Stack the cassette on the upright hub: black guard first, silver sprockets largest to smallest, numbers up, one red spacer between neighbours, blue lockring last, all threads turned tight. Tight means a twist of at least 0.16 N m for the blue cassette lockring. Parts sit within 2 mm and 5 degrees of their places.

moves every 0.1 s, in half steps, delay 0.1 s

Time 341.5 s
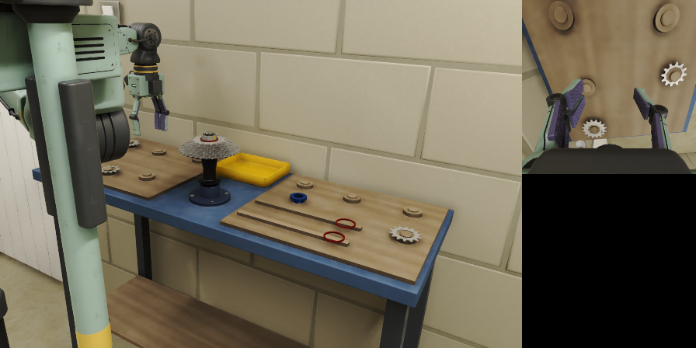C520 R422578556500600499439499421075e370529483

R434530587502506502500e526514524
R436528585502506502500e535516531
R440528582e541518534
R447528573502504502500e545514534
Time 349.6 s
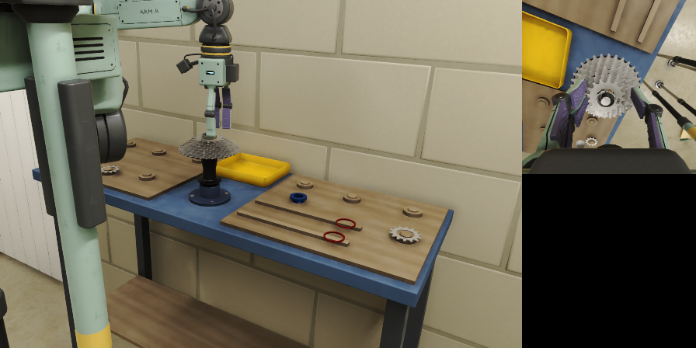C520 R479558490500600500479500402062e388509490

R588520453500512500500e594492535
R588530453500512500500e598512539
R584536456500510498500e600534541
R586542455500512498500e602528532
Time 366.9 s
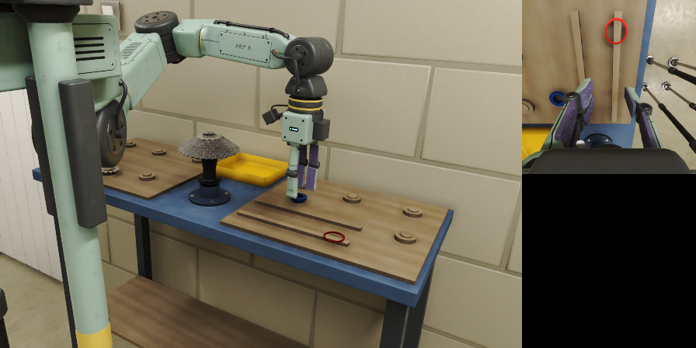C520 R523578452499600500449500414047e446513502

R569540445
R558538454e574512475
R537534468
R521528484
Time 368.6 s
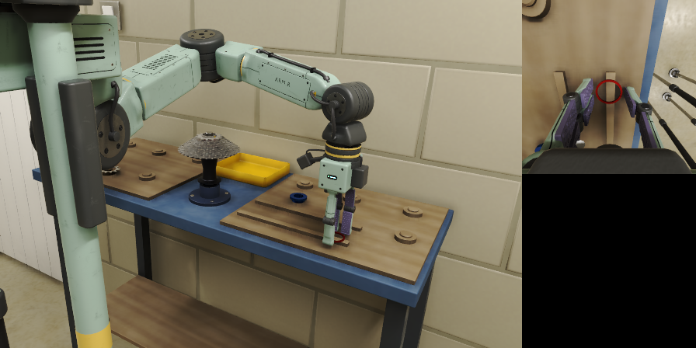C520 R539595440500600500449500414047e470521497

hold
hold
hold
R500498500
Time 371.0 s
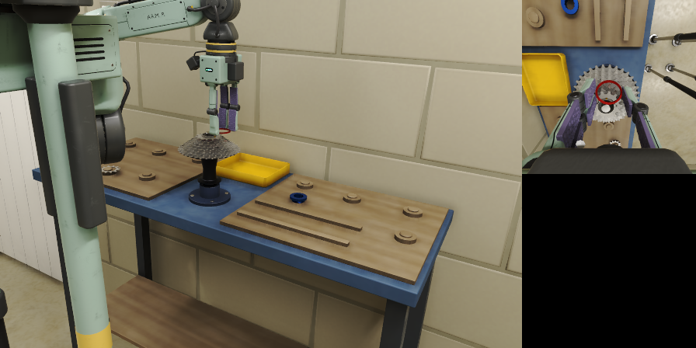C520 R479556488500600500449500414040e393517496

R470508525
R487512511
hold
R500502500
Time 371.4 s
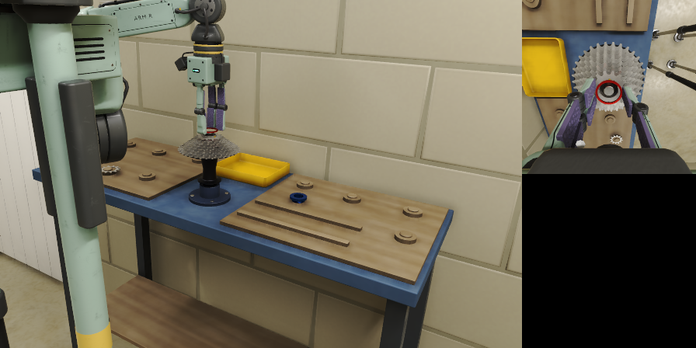C520 R473558493500600500449500414040e385517491

hold
hold
R502506500
R502512500
R500512500
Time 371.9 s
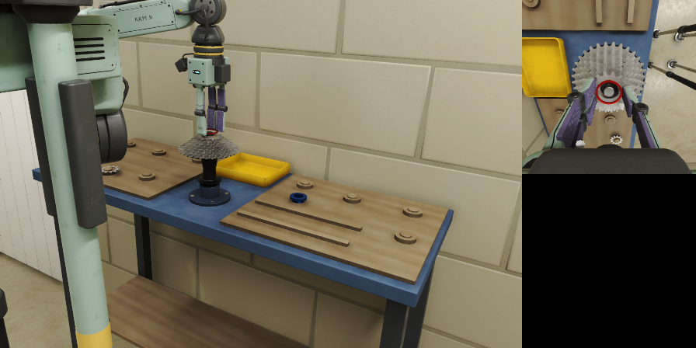C520 R473559493500600500449500414040e385518491

R500510500
hold
hold
hold
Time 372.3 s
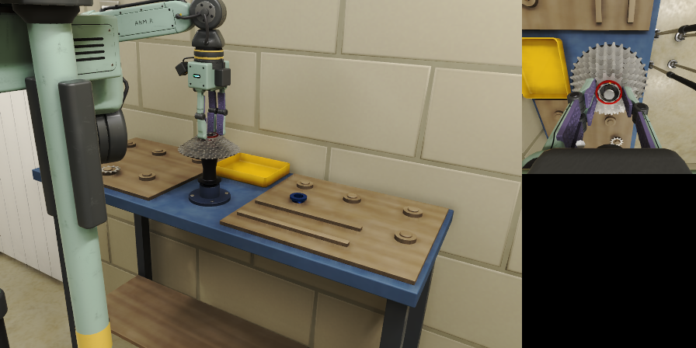C520 R473561493500600500449500414040e385519492

R500500500500500500510
R500500500500500500509
hold
hold
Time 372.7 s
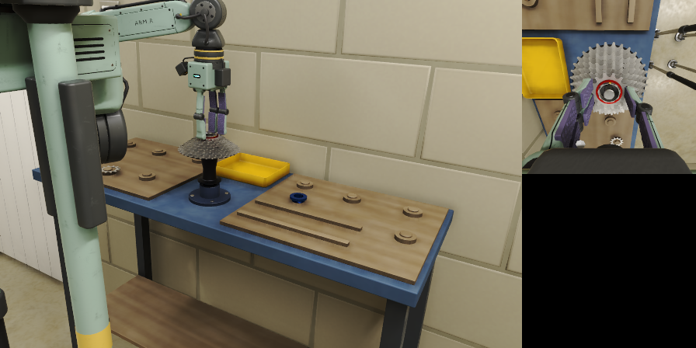C520 R473561493500600500449500414049e385519492

R494492503500500500511
R483480508
R460478518500496500500e463492473
R433490531500490500500e436480446
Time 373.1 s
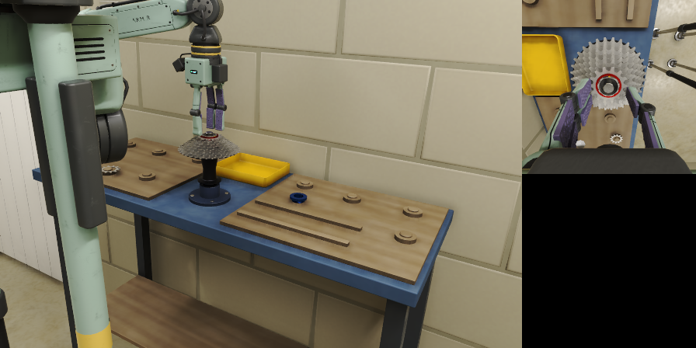C520 R471558494500600500449500414057e384518491

R413508539500488500500e426494437
R410526541500488500500e428524445
R410538541500488500500e432520438
R410546541500486500500e439506432
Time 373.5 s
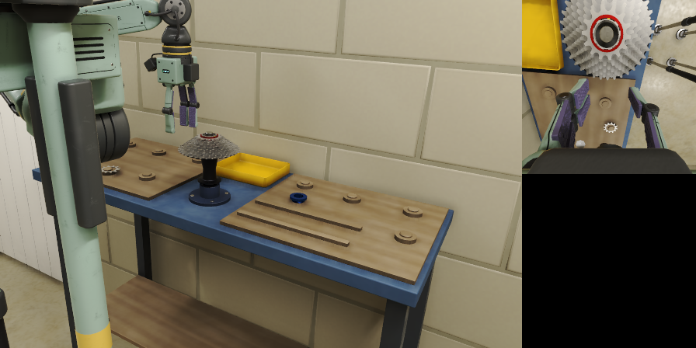C520 R453561502501600500457500410060e369519479

R411544539500486502500e446514439
R412546541500486502500e453534450
R414548541500488500500e459538454
R414548541502488500500e463536453
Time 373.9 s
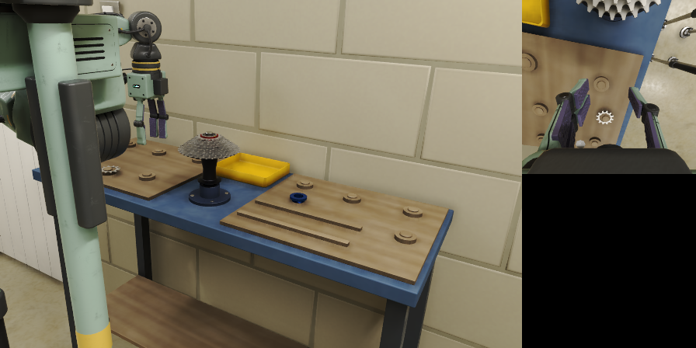C520 R433571510500600499466500406060e357524466

R413546539502488502500e470534459
R413548539500488502500e474532462
R417546538500486502500e479530468
R427542533502486502500e486526475
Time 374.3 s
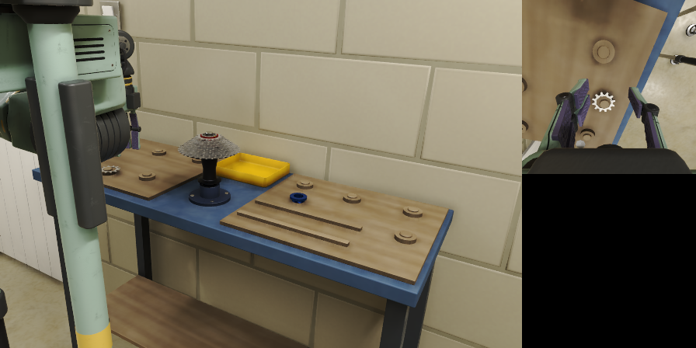C520 R414581519501600499475500403060e351531457

R442540526502490502500e488522479
R466536517500494500500e493518489
R485524510
hold
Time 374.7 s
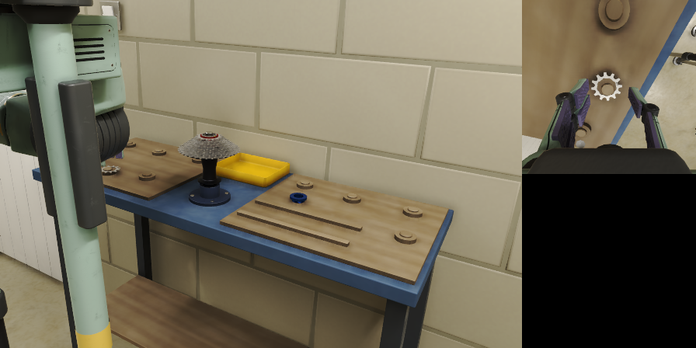C520 R404590523501600499481499402060e348536453

R500502500
R500500500
hold
R500502502
R502506504
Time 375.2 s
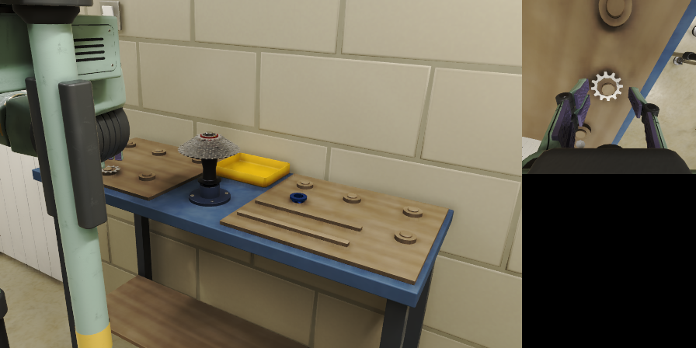C520 R404590523500600500481500402060e348537453

R505514506
R502518504
R500518500
R500514500
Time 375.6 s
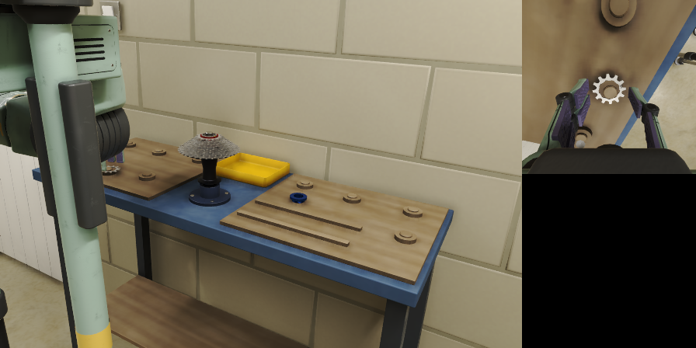C520 R404593524500600500481500402060e348539454

R500510500
hold
hold
R500500500500500500484
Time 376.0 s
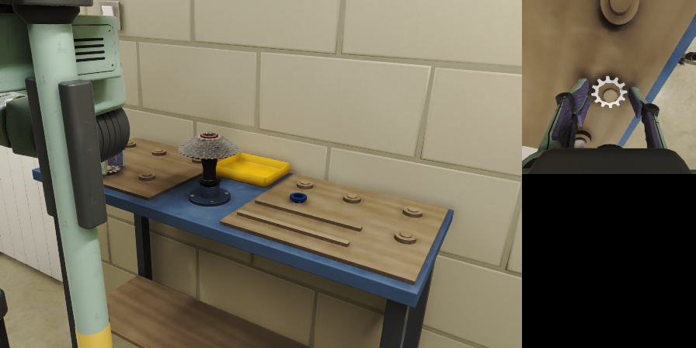C520 R404595524500600500481500402060e348540453

hold
hold
hold
hold
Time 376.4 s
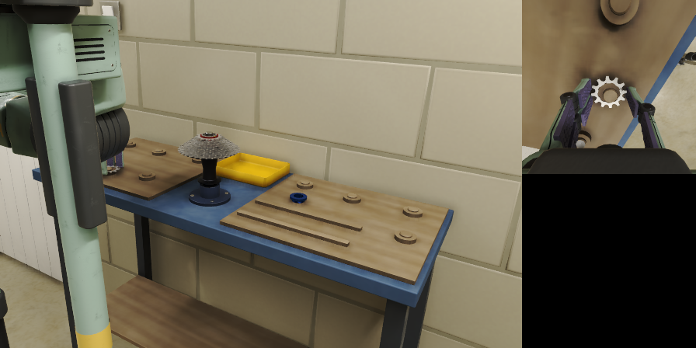C520 R404595524500600500481500402052e348540453

hold
hold
hold
R500498500
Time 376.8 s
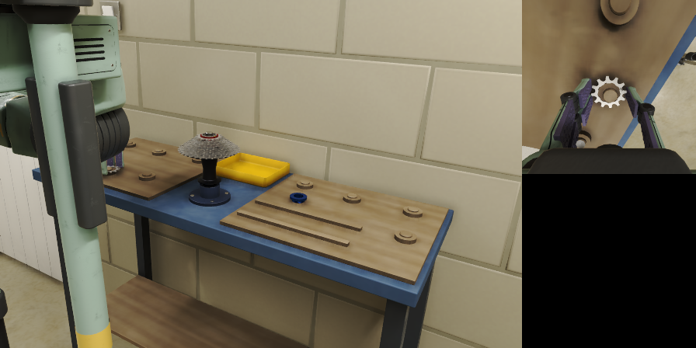C520 R404595524500600500481500402051e348540453

R500486500500504500500
R502472498500508500500
R517456492502514500500
R538448482500518500500e509468513
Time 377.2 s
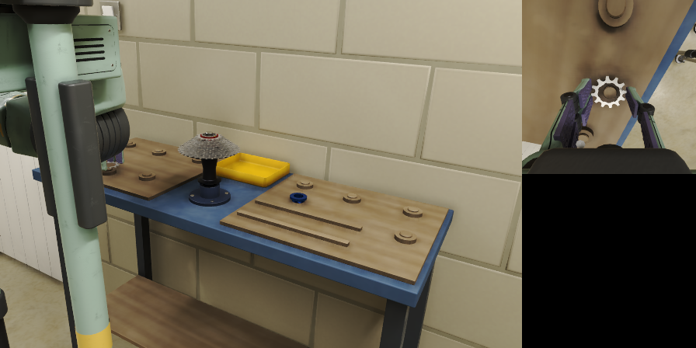C520 R404591524500600500477500403051e348539453

R562446472500518500500e514462521
R579446464500520500500e519466530
R586450459498520500500e524470538
R588450457498520500500e528468541
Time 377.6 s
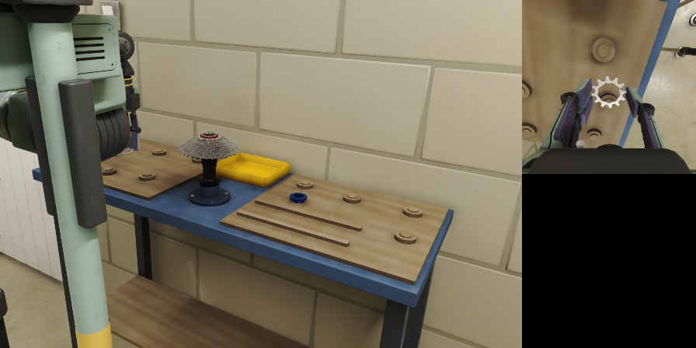C520 R419579518500600501464501407051e351532457

R588452459498520498500e532466543
R586452459500520498500
R588450459500520498500
R590450459498520500500e549462552
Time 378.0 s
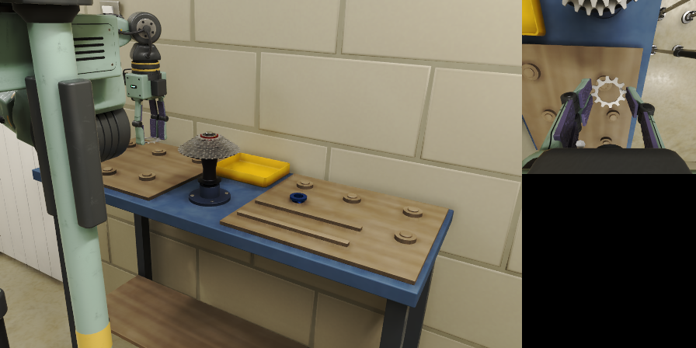C520 R437569509500600501450501413051e357524466

R588454459498520500500e557456551
R588458459500518498500e559460547
R592464457500518498500e565464550
R590476457498520500500e569470550
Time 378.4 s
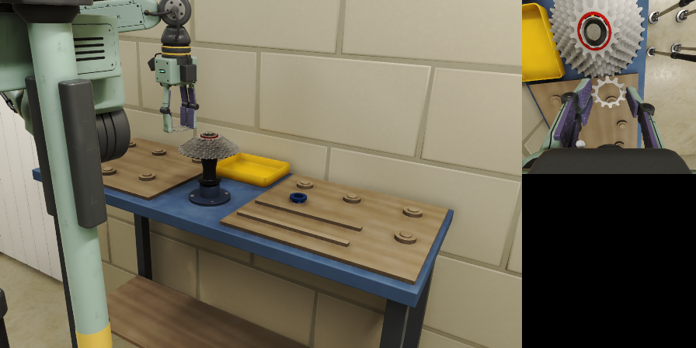C520 R457559500500600501438500421051e369515477

R579490464498520500500e562478542
R560502474500520498500e547492532
R537508484500520498500
R514512495500518498500
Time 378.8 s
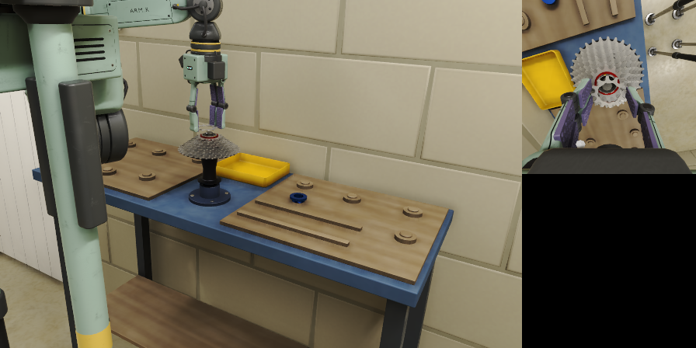C520 R472557493499600500427500432051e383510487

R502508500
R500502500
R500500500500502500500
hold
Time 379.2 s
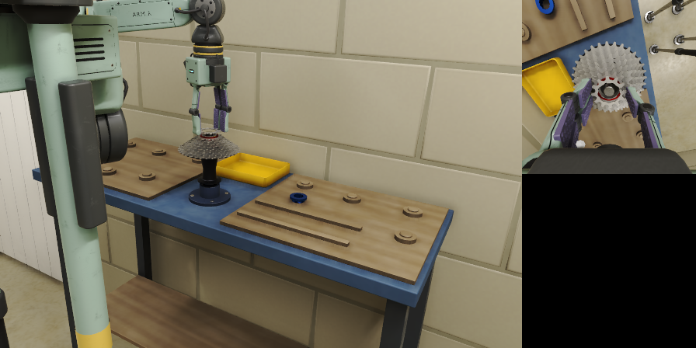C520 R473558493500600500423500436051e384512488

R500500500
R500500500
R500506500
R500510500500502500500
R500512500
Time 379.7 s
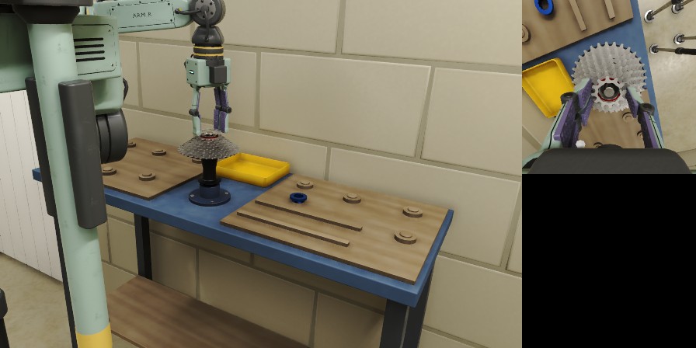C520 R473559493500600500422500437051e384513489

R500510500
hold
hold
R500500500500500500510
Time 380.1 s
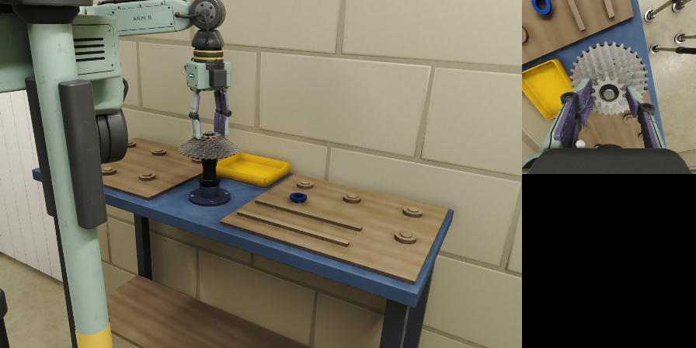C520 R473561493500600500422500438051e384514489

R500500500500500500509
hold
hold
hold
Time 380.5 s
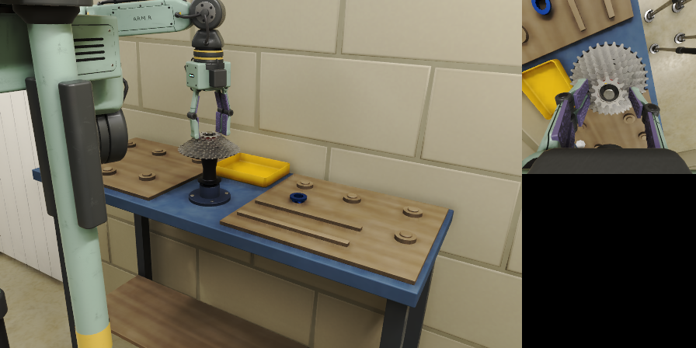C520 R473561493500600500422500438060e384514489

R502490500500494500500
R506482499500488500486
R520480498500478500500e520468498
R536486497500468500500
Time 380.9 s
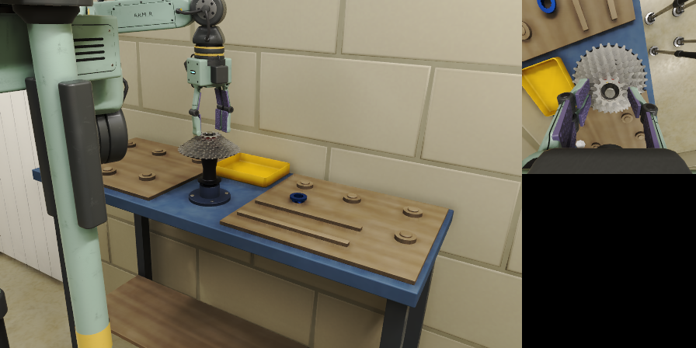C520 R474558493500600500426500433054e384512489

R548494493500464500500e544478516
R550500493500464500500e549502527
R550504495500462500500e551514533
R550508495500462500500e551516531
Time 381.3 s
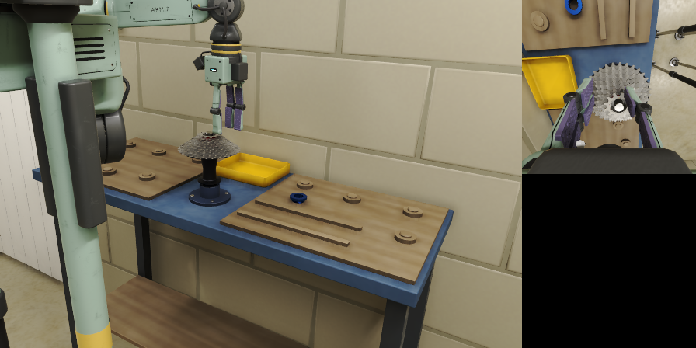C520 R484557492500600500446500416046e393508492

R548514493500464500500e546506522
R546518494500464500500e544508520
R544522494502462498500e544518522
R542526496502464498500
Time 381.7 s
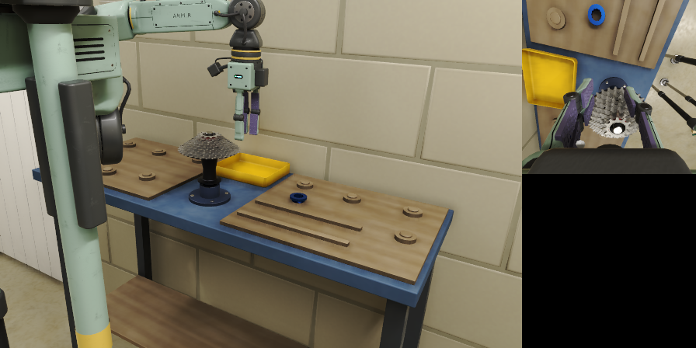C520 R494560490499600500471500404046e404510498

R540528496500464500500
R538530496500464500500e538512514
R538532494500464498500e538528518
R538534494500462498500e538520514
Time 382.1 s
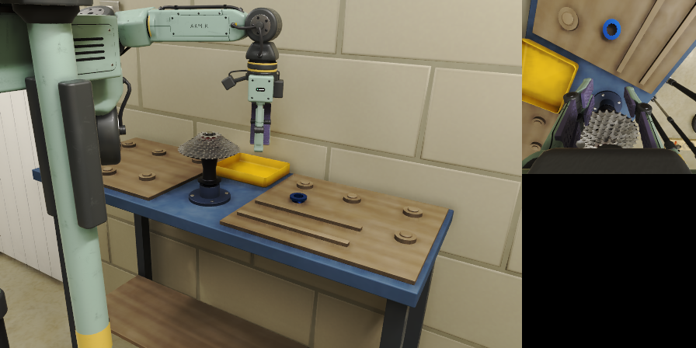C520 R503567490500600500498500400046e412512501

R536532497500462500500e535506509
R538532494500464500500
R538532494500464498500
R538532496502464498500
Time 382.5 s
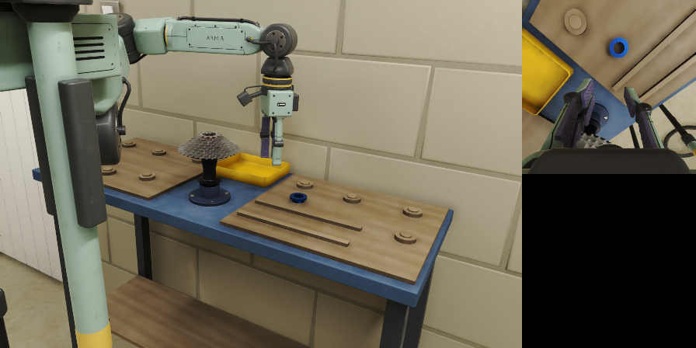C520 R511574489499600500526500403046e421515504

R536532497502464500500
R538532494500464500500e538498500
R536532497500464498500
R536532497500464498500
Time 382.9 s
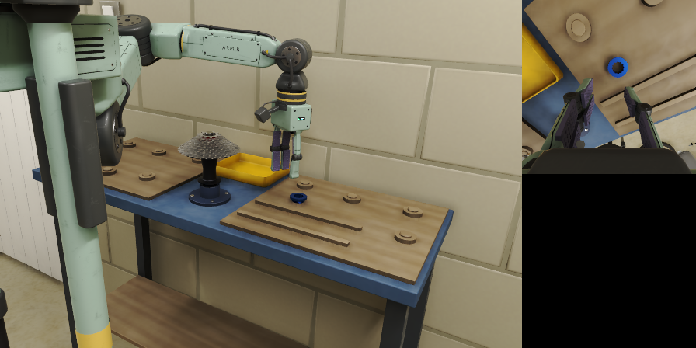C520 R519581488500600500551500414046e429515504

R532532497500462500500
R526530496500462500500
R514524497502464498500e516498498
R506518499502466498500e506494497
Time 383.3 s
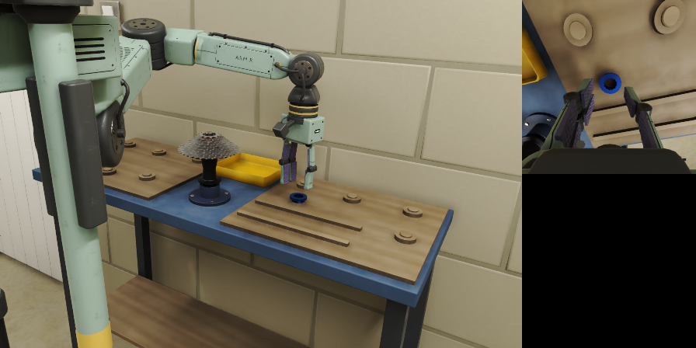C520 R525588487500600500573500432046e437517505

R502510500500478500500e504494498
hold
hold
hold
R500514500
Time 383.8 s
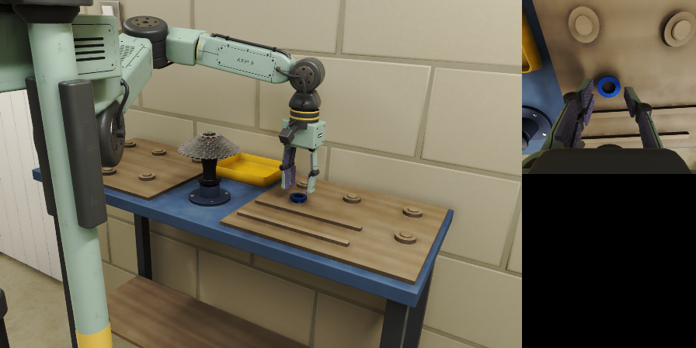C520 R525590487500600500582500442046e438516504

R500526500
R500526500
R500514500
R500506500
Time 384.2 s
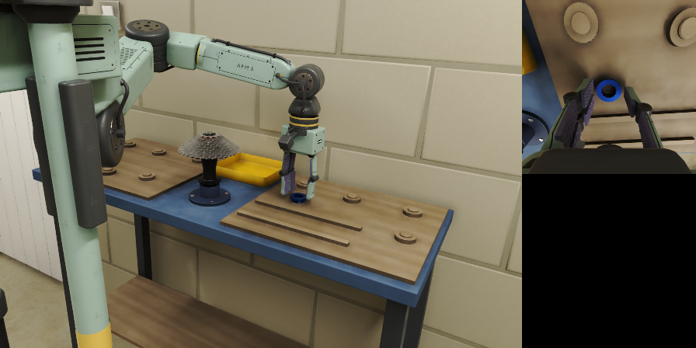C520 R525594487500600500581500442047e438518505

hold
hold
R500500500500500500484
hold
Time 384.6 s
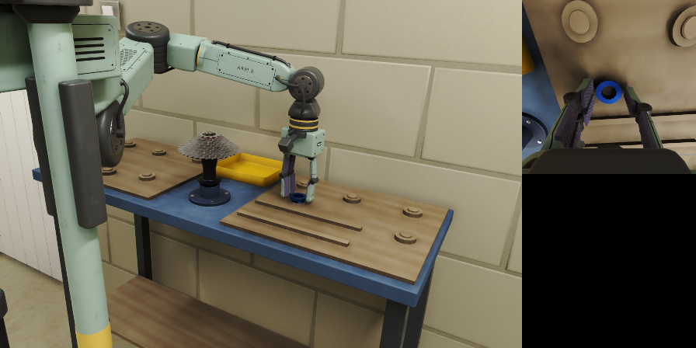C520 R525594487500600500581500442047e438519505

hold
hold
hold
hold
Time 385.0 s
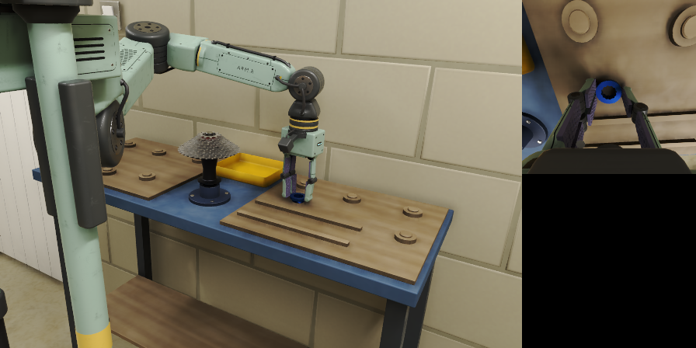C520 R525594487500600500581500442039e438519505

R500500500500500500491
hold
R500498500
R500490500500494500500
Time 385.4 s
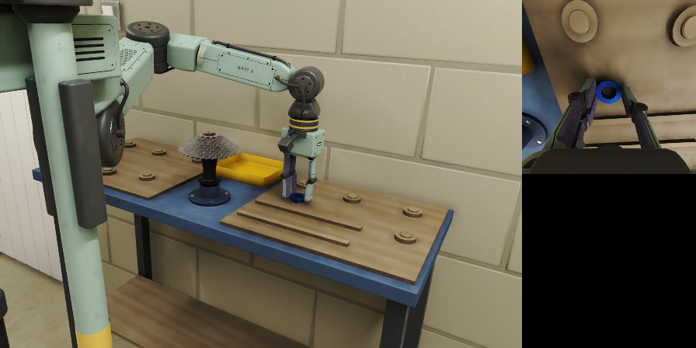C520 R525594487500600500581500442038e438519505

R498478500500484500500
R492464501500474500500
R484454502500466500500e480496500
R470446505500462500500e462498502
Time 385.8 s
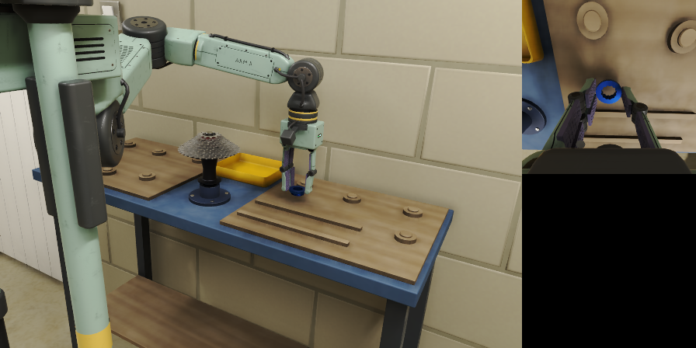C520 R524589487500600500589500454038e437516504

R456444506500462500500e452498501
R448444505500462500500e448498499
R444446505500460500500e443488493
R444448507498462502500
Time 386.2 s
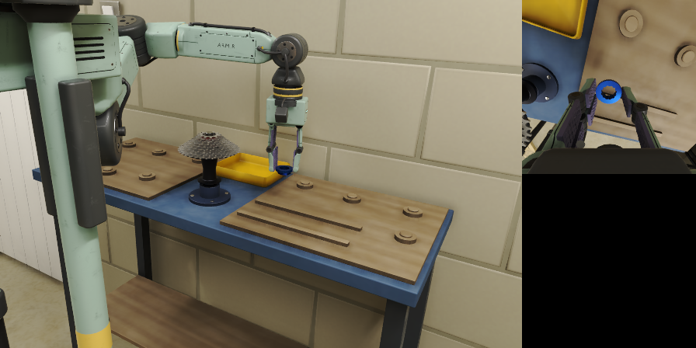C520 R515576488501600501598499481038e427516504

R446448507498462502500e449486489
R446446507500462502500e449500493
R444446507500460500500
R440448506498460500500
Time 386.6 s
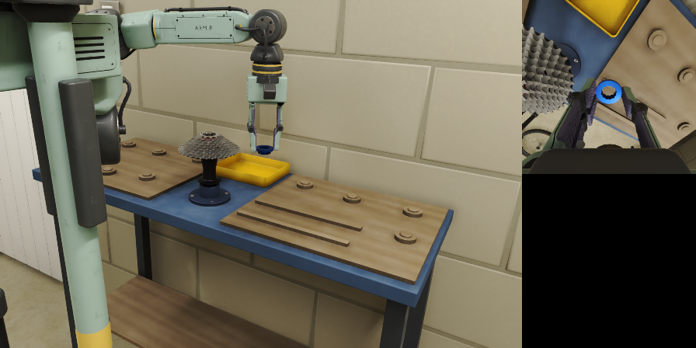C520 R503565490501600501600499510038e415513502

R438452506498460502500
R434460508500462502500
R433470509500462502500
R429482509498462500500
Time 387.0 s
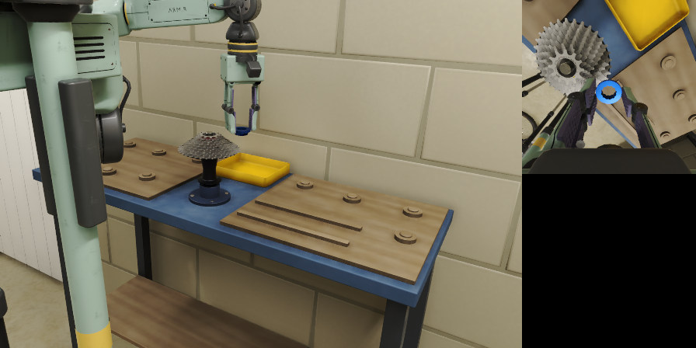C520 R490555491500600501592499538038e402509496

R427492509498460500500e428492459
R436502508500460502500
R452504505500462502500
R474508503500462500500
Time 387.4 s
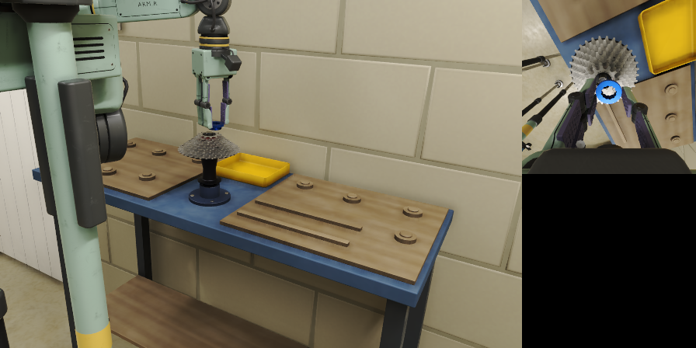C520 R475554492500600500577500563038e387507488

R490510503500464500500e489500493
R498508502500478502500e500506504
hold
hold
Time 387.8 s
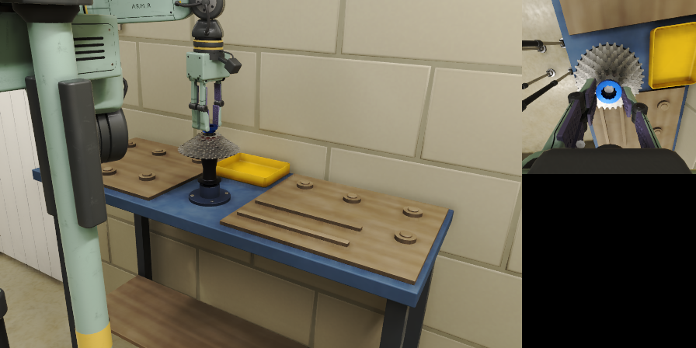C520 R473556493500600500563500578038e384507486

hold
R500502500
R500506500
R500508500
R500508500
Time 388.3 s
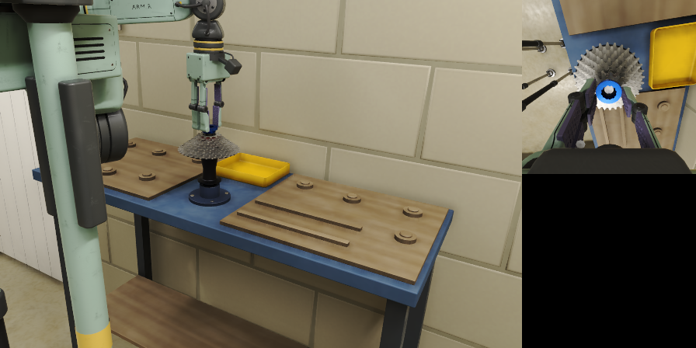C520 R473556493500600500563500578038e384507486

R500508500
R500508500
hold
hold
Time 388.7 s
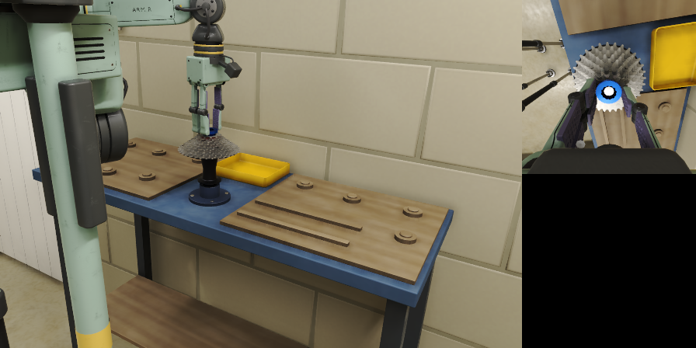C520 R473558493500600500563500578038e384508486

R500502500500546500500
R500502500500592500500
R500502500500610500500e507556529
R500502500500612500500e505526514
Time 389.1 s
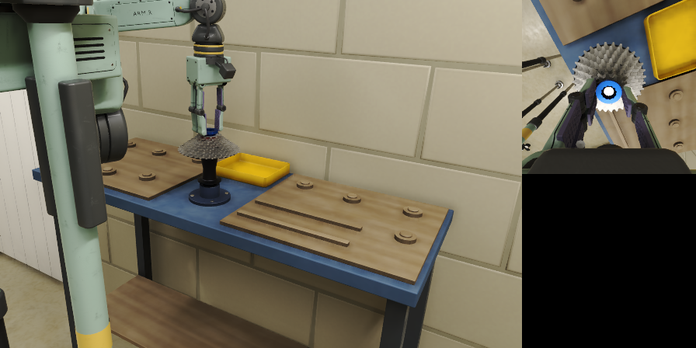C520 R473558493500600500584500554038e384514489

R500502500500614500500e501514506
R500502500500612500500e500506502
R500502500500610500500e500500500
R500502500500612500500e498498498
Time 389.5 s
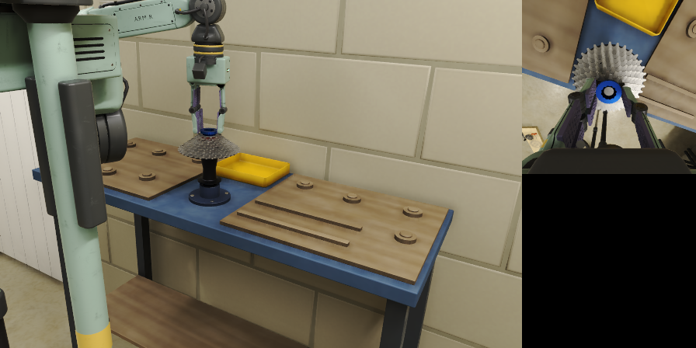C520 R473558493500600500597500475038e385518492

R500502500500612500500e498498498
R500502500500612500500e500498498
R500502500500610500500e504506504
R500502500500612500500e500500500
